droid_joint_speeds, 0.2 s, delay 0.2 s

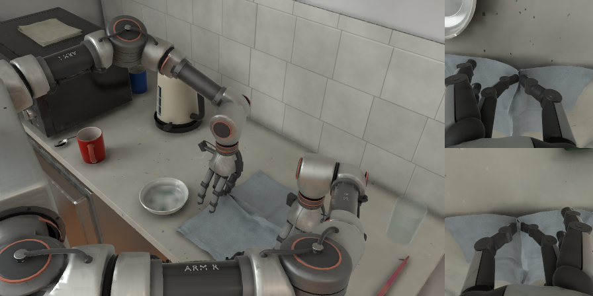R joints 85 31 -100 69 -90 77 25, 635 -204 49, 0 0 -100, -97 -23 0, 0, tips 0 -10 144, 23 78 145, 0 6 146, -23 78 145. L joints 98 13 -123 75 -72 62 69, 578 54 49, 0 0 -100, 97 24 0, 0, tips 0 9 145, 23 -78 145, 0 -6 147, -23 -78 145. Torso joints 753. Base. Camera 108 -647 857, 43 66 -61, 84 -54 1

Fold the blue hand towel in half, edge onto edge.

[0.02, 0.01, 0.00, 0.03, 0.00, 0.02, 0.02, 1.00, 0.000, 0.000, 0.000, 0.000, 0.000, 0.000, 0.000, 0.000, 0.000, 0.000, 0.000, 0.000, 0.05, 0.00, -0.04, 0.03, 0.04, -0.02, 0.00, 1.00, 0.000, 0.000, 0.000, 0.000, 0.000, 0.000, 0.000, 0.000, 0.000, 0.000, 0.000, 0.000, 0.000, 0.000, 0.000, 0.00]
